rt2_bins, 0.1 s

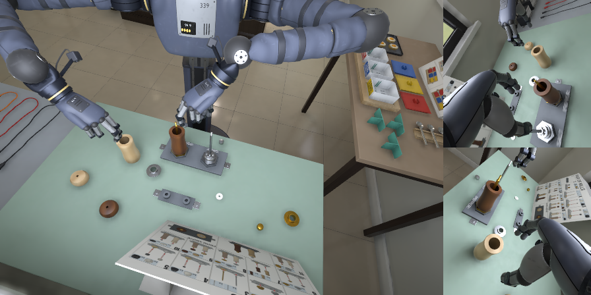R 449 -259 180, 0 0 -100, 39 92 0, 76, tips 15 1 124, 23 92 125, 6 92 125, -10 40 66, -21 39 59. L 417 14 225, 1 0 -100, -47 88 -1, 66, tips 15 -6 124, 24 -87 125, 7 -87 126, -10 -40 66, -21 -39 60. Base. Camera 847 41 711, -55 8 -83, 1 100 9

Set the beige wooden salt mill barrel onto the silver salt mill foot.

0 125 135 121 128 128 141 76 128 133 129 128 125 129 128 125 128 128 129 126 128 128 127 132 146 128 129 128 131 81 128 128 128 128 128 128 128 128 128 128 128 128 128 128 128 128 128 128
